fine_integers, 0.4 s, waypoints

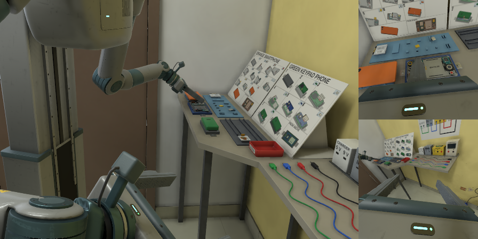R 408 -355 165, 41 85 -34, 77 -52 -36, 128. L 231 758 37, 76 29 -58, 35 -94 0, 0. Base. Camera 478 -790 470, -21 92 -33, 97 24 4
40758,-35455,16487,-19425,-7346,-10555,12800,23082,75791,3683,-26146,-4686,-13404,0,0,0,0

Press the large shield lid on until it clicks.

40754,-35468,16479,-19426,-7349,-10558,12800,23032,75709,2638,-26170,-4689,-13379,39,-2,-11,-3
